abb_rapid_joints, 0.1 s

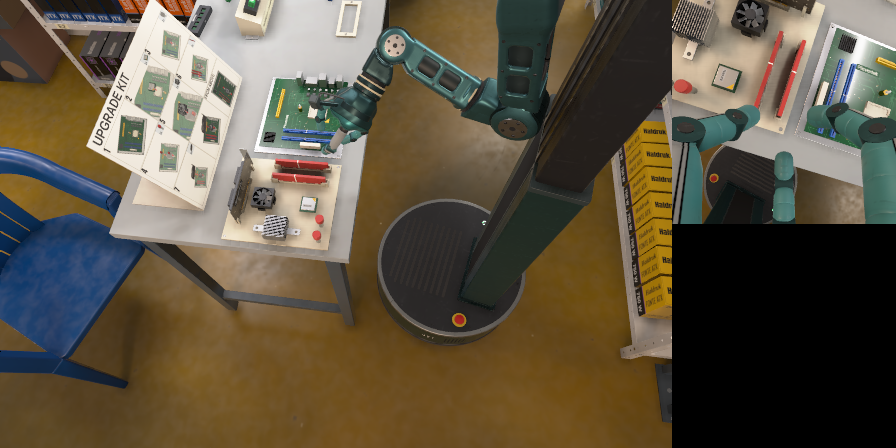R joints 5 -20 134 51 -90 84, 352 94 142, 47 16 -87, 7 -99 -14, 49, tips 0 -33 153, 28 16 152, -29 16 152. Torso joints 823. Base. Camera 72 613 968, 22 -36 -91, -93 -35 -9
MoveAbsJ [4.6,-20.2,133.8,51.4,-89.8,83.8], vmax, fine, tool0;
g_MoveTo 48.7;
Set_thumb [0.0,-33.0,152.5];
Set_index [27.7,16.0,152.2];
Set_middle [-28.5,16.5,152.1];
Set_torso [822.9];
Set_base [0.0,0.0,0.0];

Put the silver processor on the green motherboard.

MoveAbsJ [4.8,-20.2,133.8,51.5,-90.0,83.6], vmax, fine, tool0;
g_MoveTo 49.1;
Set_thumb [0.0,-33.2,152.6];
Set_index [27.9,15.9,152.2];
Set_middle [-28.7,16.8,152.2];
Set_base [9.0,0.3,4.0];
